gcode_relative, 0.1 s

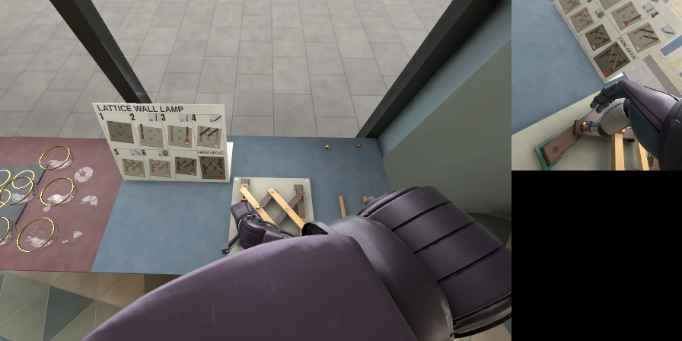R 283 -40 62, 0 0 -100, 100 2 0, 22, tips 12 22 104, 20 57 105, 5 57 105, -9 34 55, -18 33 50. Base. Head -22 63. Camera 105 -26 749, 42 -17 -89, -38 -92 0

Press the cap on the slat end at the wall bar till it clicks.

G91 G1 X0.2 Y-0.1 Z3.9 A0.0 B0.0 C0.0 S23.6
